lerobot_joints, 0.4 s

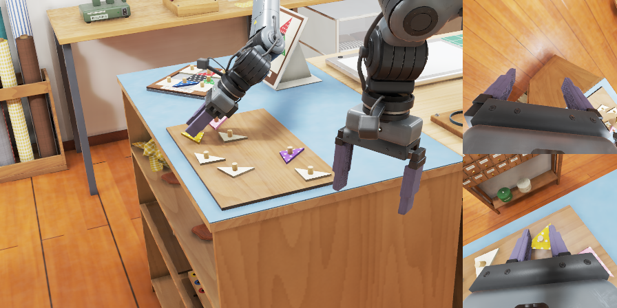R joints 32 36 -95 83 30 -58 -96, 483 -230 38, 69 -23 -68, -31 -95 0, 36. L joints 16 73 -35 102 -67 -21 -42, 387 455 179, 13 -2 -99, 55 -83 9, 94. Torso joints 665. Base. Camera 815 1188 653, -26 -86 -43, -95 32 -7
{"right_j1.pos": 31.8, "right_j2.pos": 36.2, "right_j3.pos": -94.7, "right_j4.pos": 83.3, "right_j5.pos": 29.5, "right_j6.pos": -58.4, "right_j7.pos": -95.7, "right_grip.pos": 39, "left_j1.pos": 15.5, "left_j2.pos": 72.6, "left_j3.pos": -35.4, "left_j4.pos": 101.8, "left_j5.pos": -66.7, "left_j6.pos": -20.9, "left_j7.pos": -42.0, "left_grip.pos": 100, "t1.pos": 665.4, "forward.pos": 0.0, "left.pos": 0.0, "turn_left.pos": 0.0}

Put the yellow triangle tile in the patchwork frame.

{"right_j1.pos": 31.8, "right_j2.pos": 36.1, "right_j3.pos": -94.7, "right_j4.pos": 83.3, "right_j5.pos": 29.5, "right_j6.pos": -58.4, "right_j7.pos": -95.7, "right_grip.pos": 1, "left_j1.pos": 15.5, "left_j2.pos": 72.6, "left_j3.pos": -35.4, "left_j4.pos": 101.8, "left_j5.pos": -66.7, "left_j6.pos": -20.9, "left_j7.pos": -42.0, "left_grip.pos": 100, "t1.pos": 665.4, "forward.pos": -0.1, "left.pos": -0.1, "turn_left.pos": 0.0}
